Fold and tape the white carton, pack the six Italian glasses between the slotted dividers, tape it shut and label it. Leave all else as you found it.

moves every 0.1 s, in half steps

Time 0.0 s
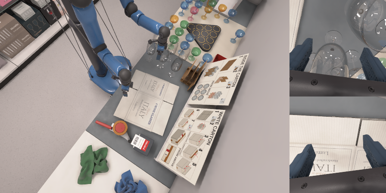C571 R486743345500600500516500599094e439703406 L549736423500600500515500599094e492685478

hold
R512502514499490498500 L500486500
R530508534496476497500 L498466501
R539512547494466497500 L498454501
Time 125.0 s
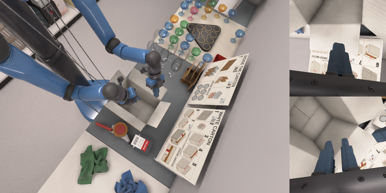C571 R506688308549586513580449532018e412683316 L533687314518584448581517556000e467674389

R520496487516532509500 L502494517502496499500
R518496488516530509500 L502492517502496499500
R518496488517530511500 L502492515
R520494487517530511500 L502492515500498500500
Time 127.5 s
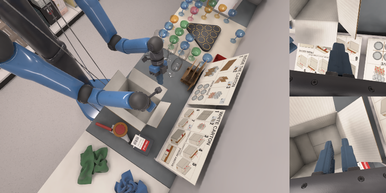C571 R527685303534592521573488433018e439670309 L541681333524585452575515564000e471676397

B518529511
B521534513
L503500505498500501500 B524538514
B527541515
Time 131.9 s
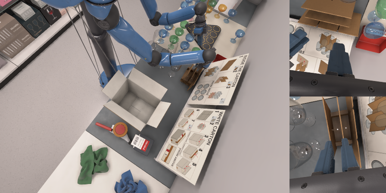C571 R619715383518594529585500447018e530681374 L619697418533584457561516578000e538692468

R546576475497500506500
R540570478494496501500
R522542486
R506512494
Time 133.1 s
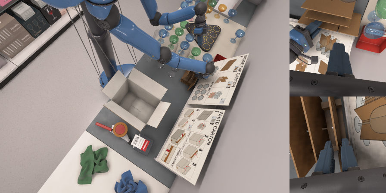C571 R629741377516595526585500447018e542667371 L619697418533584457561516578000e538692468

hold
R498498501500500500482
hold
hold
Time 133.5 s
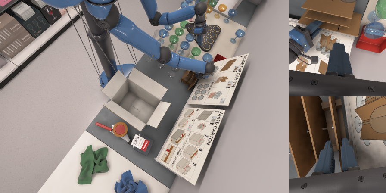C571 R629741377516595526585500447015e542667372 L619697418533584457561516578000e538692468

hold
hold
hold
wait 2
R500480500 L495512487500488509510
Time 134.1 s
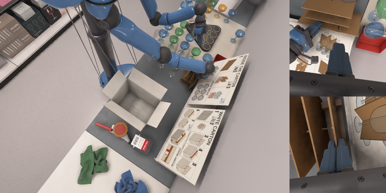C571 R629741377516595526585500447006e542667372 L619697418533584457561516578000e538692468

R500460500 L490524474500476516517
R500454500 L487526468499470519500
R497456499 L488524470500470521518
R498456501 L488524475500470521500
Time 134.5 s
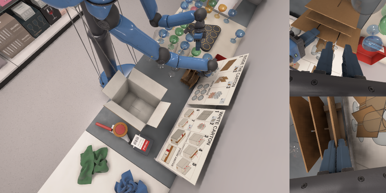C571 R629731377516595526585500447006e540670372 L617703412529589463541523588023e538691464

R500454500 L490522478499470519500
R501452502 L489520481499472519500
R500452500 L488520482501472518500
R498452501 L489518483501470518500
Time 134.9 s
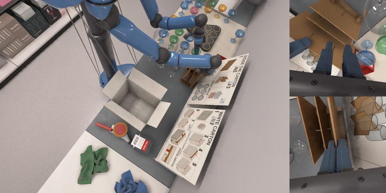C571 R629721377516595526585500447006e540670372 L614708407523592469516527595023e538689460

R498450501 L489514483501470518500
R498448501 L490514485501470518500
R498446501 L489516488501470518500
R499446503 L489514488499470519500
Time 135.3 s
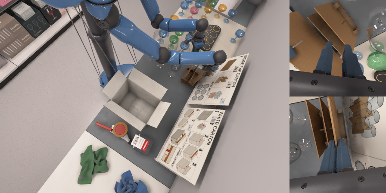C571 R629710377516595526585500447006e541669372 L612711404516595474490527596023e540687457

R499446503502500499500 L489512488499472519500
R503444501504500500500 L489512488501472518500
R508446498506498503500 L487512489501470518500
R512448498509498504500 L487512489501470518500
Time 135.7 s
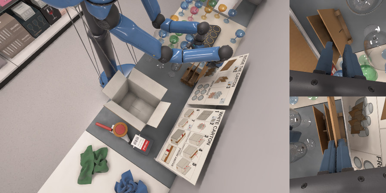C571 R629698377515595529585502447006e544664371 L609714401508597477465524590023e542685455

R517448498510498501500 L488512486502470520500
R519448494 L485512485502470520500
R521448493502500499500 L484512484501470518500
R521448493499502498500 L481516483501472518500
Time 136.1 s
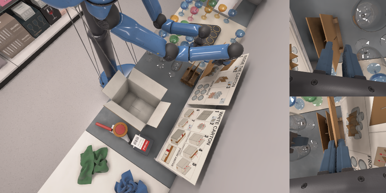C571 R634686376515593533585505448006e549655368 L606717398499598479442516579023e543683453

R521448493498504496500 L480516481501472518500
R521450493494504494500 L479516478501470518500
R525450491491502491500 L477518474501470518500
R526450493491502491500 L473522472501470518500
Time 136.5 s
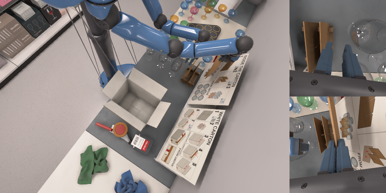C571 R639675374519594529584499446006e553647368 L602721393490597479424506564023e544681450

R524454494492502490500 L473522472500472516500
R514472497494500494500 L481514483499484510500
R504490500 L493504495499494503500
hold
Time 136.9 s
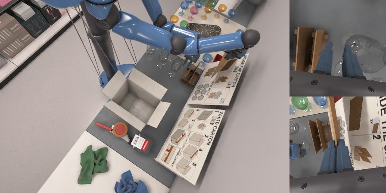C571 R642669374523594525584494446006e555642369 L598725389485596477415500553023e543681449

hold
L544518501500502500500
R499500498 L582538500
L578546500500502500500
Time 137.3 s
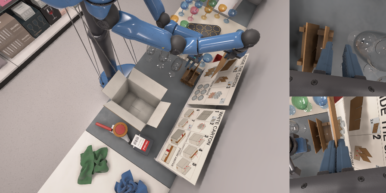C571 R642669374523594525584493446006e555642369 L607729389485596477416500554023e550675447

L554552502
L527554503
L505550502
L498530501
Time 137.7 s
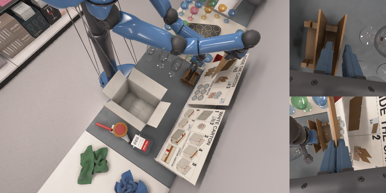C571 R643669373523594525584494446006e555642369 L614741389484596477416499554023e557665445

L500508500499500498500
hold
L500500500500500500478
hold
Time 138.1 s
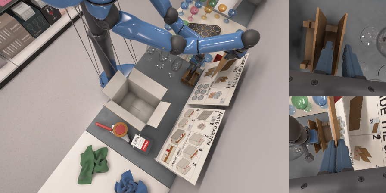C571 R642669373523594525584494446006e555642369 L614742389485596477416500554023e558664445

hold
hold
hold
hold
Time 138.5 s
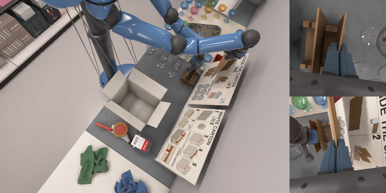C571 R642669373523594525584494446006e555642369 L614742389485596477416500554007e558664445

hold
hold
L500462500
L500424500499500498500
L495408503495500496500
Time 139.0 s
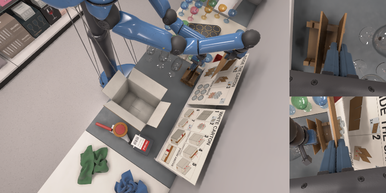C571 R643669373523594525584494446006e555642369 L614734389486596476416501554007e555668446

L489402506494500494500
L488398507491500489500
L484396509487500484500
L486400519483500482500
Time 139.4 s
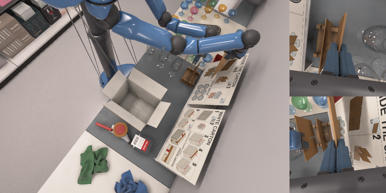C571 R642669373523594525584494446006e555642369 L612712391495595469416512553007e550677450

L492408536483500482500
L503432563484496484500
L513456586482492485500
L514470600481490486500
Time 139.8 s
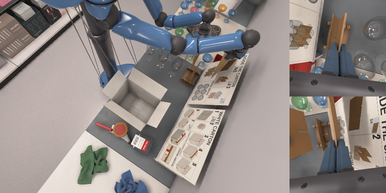C571 R642669373523594525584494446006e555642369 L612696403509590457418531548007e545684459

L508472601478488485500
L501474602479486487500
L499476601482486487500
L496476600483482489500
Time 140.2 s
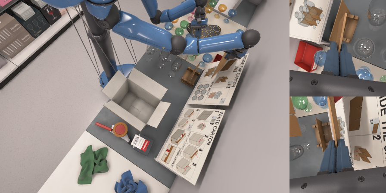C571 R642669374523594525584494446006e555642369 L613690426523580445418546533007e538692474

L494476601484480491500
L494478601486478492500
L493480604487476493500
L492482605488474495500
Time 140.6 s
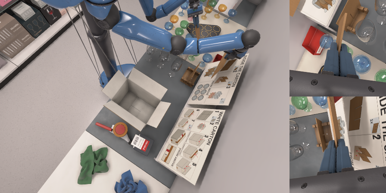C571 R642669373523594525584494446006e555642369 L611685449538572442417554513007e530697485

L490482606491472496500
L487484605494472497500
L484486604495470498500
L483486605496468500500
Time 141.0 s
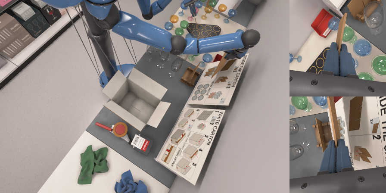C571 R642669374523594525584494446006e555642369 L608682472552567447418557492007e523700492

L482488599498470501500
L488494561501482502500
L497498520501494502500
hold
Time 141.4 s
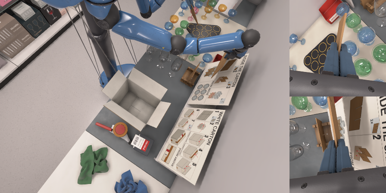C571 R642669374523594525584494446006e555642369 L605680486559567454420556480007e521700495

hold
hold
hold
R498494501 L498496501
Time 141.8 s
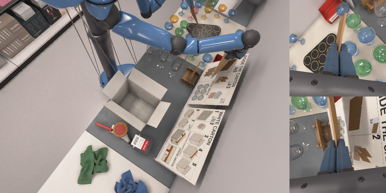C571 R642669373523594525584494446006e555642369 L606680486558567454420556480007e521700495

R498480501e500484500 L498482501e500484500
R500464500e500466500 L498464501e500466500
R500452500e500456500 L500454500e503456501
R497450499e502456499 L497450499e505456502
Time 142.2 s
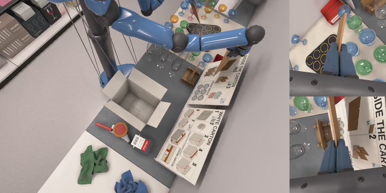C571 R643662374523594525584494446006e555636369 L606673486559567454420556480007e522694495

R498452501e500458500 L497452499e503458501
R500460500e500460500 L500460500e497460499
R500472500e497468499 L500472500e489464497
L500488500e489480497
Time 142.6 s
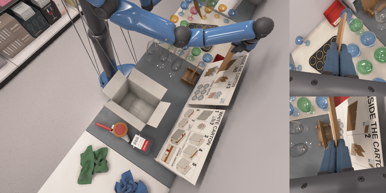C571 R642653374523594525584494446006e555627369 L606664486558567454420556480007e521685495

hold
hold
hold
hold
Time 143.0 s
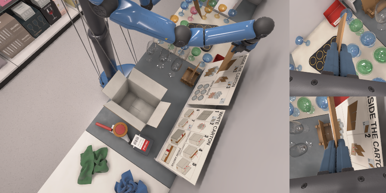C571 R642653373523594525584494446006e555626369 L606664486558567454420556480007e521684495

hold
B499501495
B498501487
B496502479
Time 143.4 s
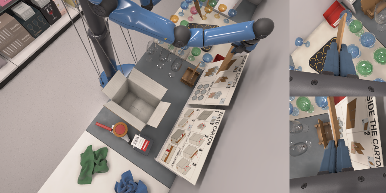C571 R641653371523594524583494444006e553626368 L606664484558567453419556481007e521684494

B494503471
B492504462
B491505455
B490506449
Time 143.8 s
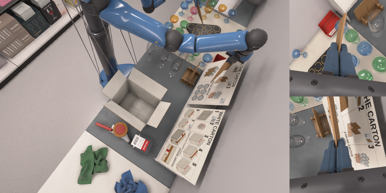C571 R630653353526594522576494435006e542626360 L608664470552567447418556490007e525684490

B489506442
B488507436
B487507432
B486508427
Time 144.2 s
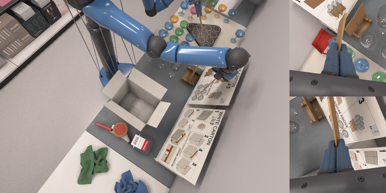C571 R606653327530594516562494422006e521626351 L607664446541567438417556506007e529684481

B486508424
B485509421
B485509420
B485509420
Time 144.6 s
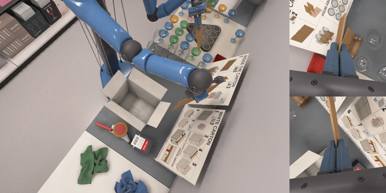C571 R570653301533594509542494409006e494626345 L599664416525567430421556526007e533684469

B485509419
B485509420
B485509423
B486508426
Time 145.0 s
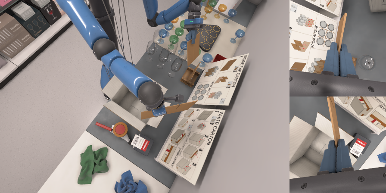C571 R528653285534594500518494402006e465626345 L585664389507567426430556544007e533684457

B487507430
B488507434
B488507440
B489506446
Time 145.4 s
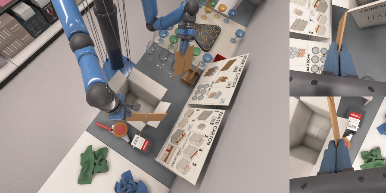C571 R491653279534594493498494400006e441626351 L567664369492567426441556558007e531684446

B491505453
B493504459
B494503467
B495502476
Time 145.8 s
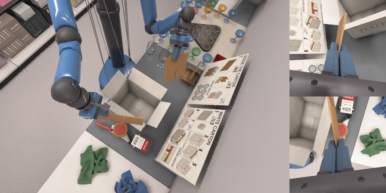C571 R467653280532594489485494401006e427626358 L555664359482567428449556565007e528684440

B497502484
B499501492
hold
hold
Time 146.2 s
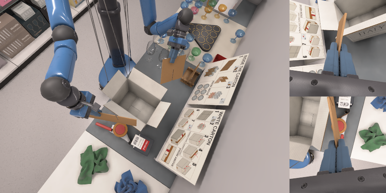C571 R462653280532594488482494402006e424626359 L552664357480567429451556566007e528684439

hold
hold
hold
R533488527509492491500
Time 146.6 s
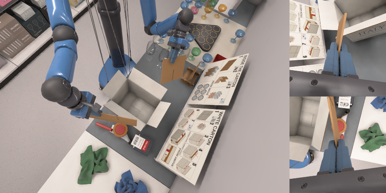C571 R462653280532594488482494402006e424626359 L552664357480567429450556566007e528684439

R570478553515486482500
R581482565518486479500
R577496569519488476500
R562520566515494473500
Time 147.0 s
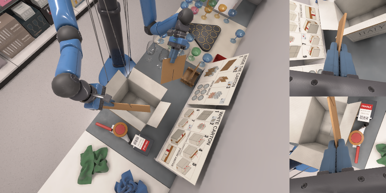C571 R478650293546589503492508401006e428629361 L552664357480567429450556566007e528684439

R548546563511500471500
R539562558507498471500
R532564551503492476500
R519540531499494487500
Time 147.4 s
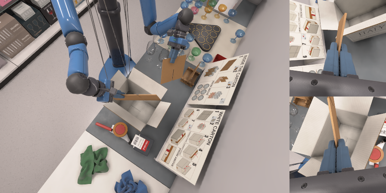C571 R487662306563577510497514401006e427647370 L552664357480567429450556566007e528684439

hold
R501500502499500498500
hold
R500500500
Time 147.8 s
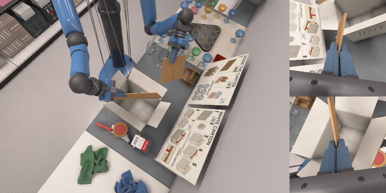C571 R488664307564576509498514401006e426649372 L552664357480567429450556566007e528684439

hold
hold
R498498501
hold
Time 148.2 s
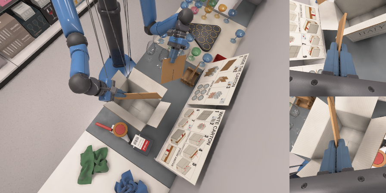C571 R488664307564576509498514401006e426649372 L552664357480567429450556566007e528684439

R498500501
hold
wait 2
R501532513499500507500
R503566526501502513500
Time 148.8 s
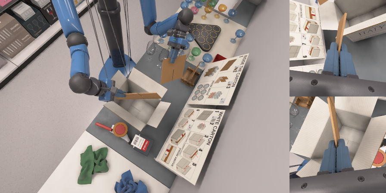C571 R488667308563577509498513401006e427650373 L552664357480567429450556566007e528684439

R506586524500502516500
R510592515497502520500
R514596513496506523500
R517594514495508523500
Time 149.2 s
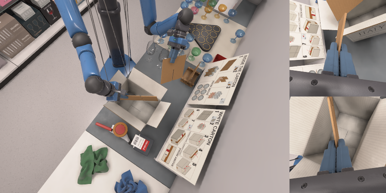C571 R490687312551586507493512401006e430657379 L552664357480567429450556566007e528684439

R515592515495510523500
R513590516494514522500 L495500496
R512584518493520516500 L474498466505502502500
R512582521493524513500 L452496433511504503500
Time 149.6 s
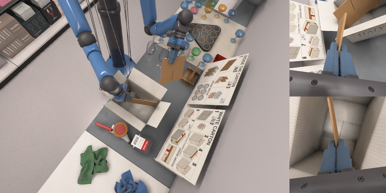C571 R494707316537593498481506402006e433662386 L550664354479568430450555568007e528684436

R510582518494526510500 L439496419513506502500
R508580514495530507500 L439496417513506502500
R507570512497534506500 L441496418513506502500
R509562511499534503500 L442494420513506502500
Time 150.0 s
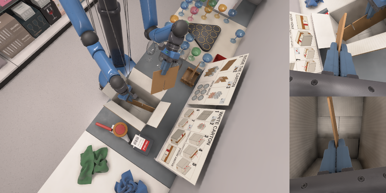C571 R495725319529595488459501409006e435667393 L537664335475575438453546575007e527678421

R508556510499528503500 L443494422513504502500
R505556509501522502500 L440494421513504502500
R503550505500512500500 L440494421513504502500
R500542500 L445496425511504503500
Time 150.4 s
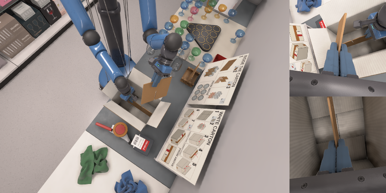C571 R497737321525595483445500417006e436667395 L524663318471580447455537581007e524669406

R499524498 L465498453506504503500
L490498485
hold
hold
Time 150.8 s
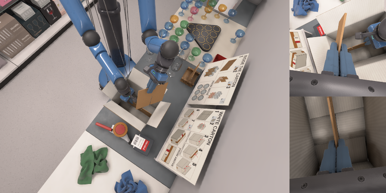C571 R497740320526595483444500417006e437666394 L519663311469581450456534583007e523666401

hold
hold
L491536489511498496500
L485572481524494494500
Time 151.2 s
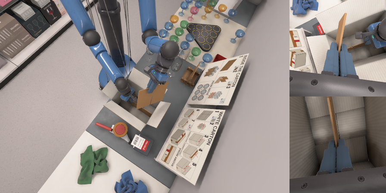C571 R497740321526595483445500417006e437666394 L519666311470583453456532584007e522665400

L481584478528494493500
L483582477529494495500
L487576477528490496500
L493568479523486496500
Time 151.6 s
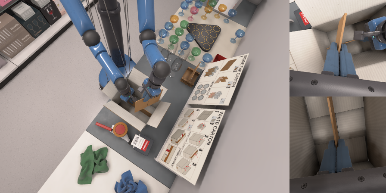C571 R497740320526595483445500417006e437666394 L515684306476593472452514586007e519661395

L501558477518480499500
R499498503 L508548477514472501500
R499498503500502500500 L511540478510468501500
L512534480507468501500
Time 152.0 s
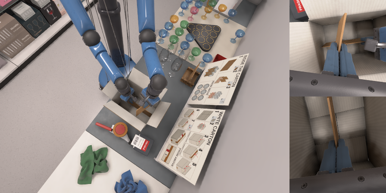C571 R497740321526595483444500417006e437667394 L516696301480596479436503577007e518656391

R500500500 L515534482505470502500
L515536485505472502500
L514536488503478501500
L512532489500484500500
